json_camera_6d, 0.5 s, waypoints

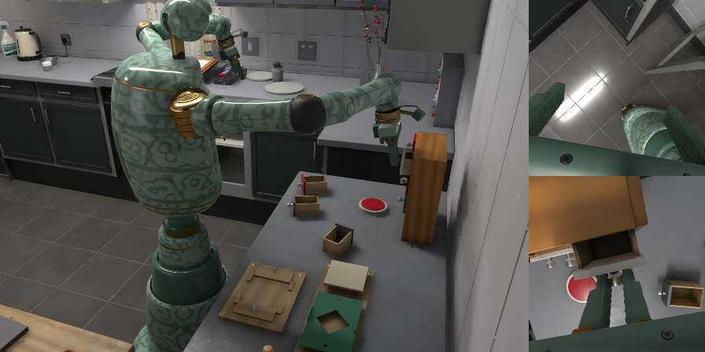R 373 -46 1297, 24 90 37, -35 44 -83, 14. L -105 -426 1877, 34 79 50, 27 43 -86, 110. Base. Camera 807, -2 -89 -46
{"right": {"position": [0.373, -0.046, 1.297], "rotation": [0.906, -0.070, -0.417, -0.347, 0.440, -0.828], "gripper": 0.014}, "left": {"position": [-0.105, -0.426, 1.877], "rotation": [0.899, -0.432, 0.065, 0.269, 0.430, -0.862], "gripper": 0.110}, "base": [0.000, 0.000, 0.000]}

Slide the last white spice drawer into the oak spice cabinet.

{"right": {"position": [0.398, -0.042, 1.288], "rotation": [0.905, -0.074, -0.419, -0.347, 0.438, -0.829], "gripper": 0.000}, "left": {"position": [-0.105, -0.426, 1.877], "rotation": [0.899, -0.432, 0.065, 0.269, 0.430, -0.862], "gripper": 0.110}, "base": [0.000, 0.000, 0.000]}
